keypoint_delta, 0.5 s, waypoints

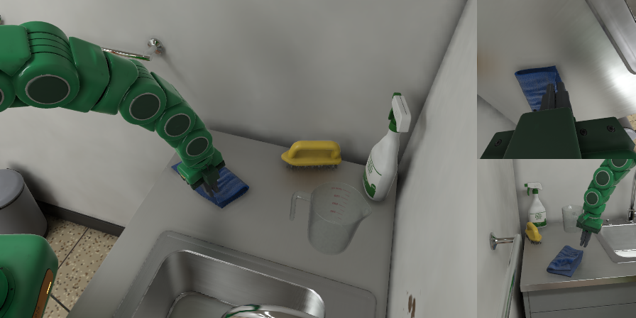R -67 738 634, 17 98 14, -75 22 -63, 6. Camera 802, 0 71 71, 100 0 0

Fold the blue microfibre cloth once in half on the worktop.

R462493570501506470460503480
